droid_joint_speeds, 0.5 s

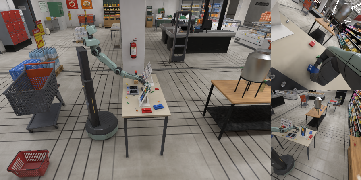R joints 40 42 37 10 -43 -17, 677 -445 880, 0 0 -100, 88 -48 0, 12, tips 19 34 148, 21 78 150, 8 52 79, -13 49 71. Torso joints 774. Base. Camera -515 -2089 2133, 43 74 -52, 86 -51 0

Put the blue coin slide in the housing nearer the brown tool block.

[0.01, -0.06, 0.21, 0.02, -0.16, -0.04, 1.00, 0.000, 0.000, 0.000, 0.000, 0.000, 0.000, 0.000, 0.002, -0.002, 0.000, 0.002, -0.003, 0.000, 0.000, 0.000, 0.000]
